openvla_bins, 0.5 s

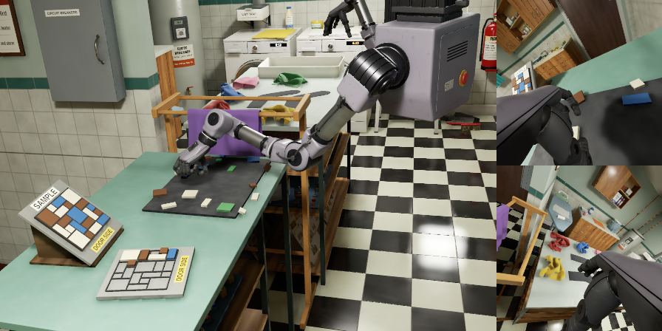R 372 -548 2204, 7 92 39, -72 -23 66, 96, tips 15 -12 123, 26 105 124, 5 106 125, -16 106 122, -40 102 103. L -193 41 1817, 4 91 40, 97 -14 22, 24, tips 15 -20 109, 23 -73 110, 5 -44 74, -11 -40 66, -27 -37 59. Base. Camera 783, -7 -92 -39

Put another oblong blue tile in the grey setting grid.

128 128 128 128 128 128 255 128 128 128 128 128 128 128 128 128 128 128 128 128 128 128 137 95 210 128 196 153 63 128 128 128 128 128 128 128 128 128 128 128 128 128 128 128 128 128 128
